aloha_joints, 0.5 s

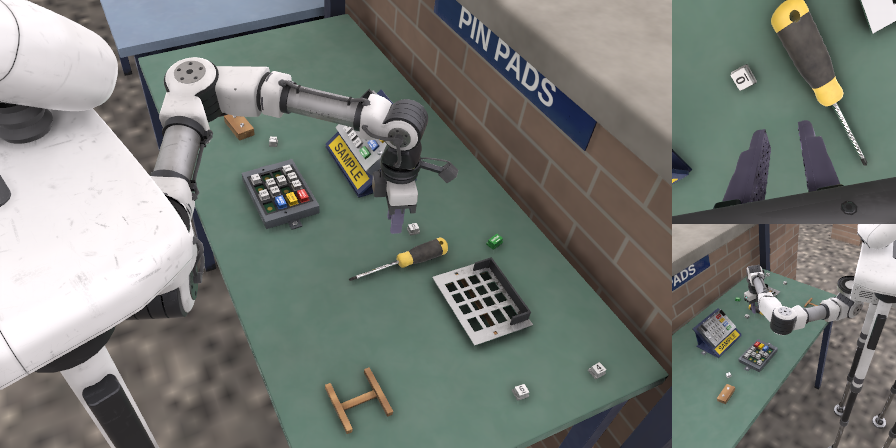R joints -55 100 87 113 -101 -88 -24, 692 -18 69, 0 -1 -100, -56 -83 1, 26. Torso joints 631. Base. Camera 107 -564 913, 43 53 -73, 78 -62 1
[-0.962, 1.745, 1.523, 1.970, -1.756, -1.540, -0.419, 0.24, 0.631, 0.000, 0.000, 0.000]

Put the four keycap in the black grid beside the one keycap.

[-0.553, 1.804, 1.603, 1.762, -1.799, -1.487, -1.416, 0.24, 0.630, 0.000, 0.000, 0.000]
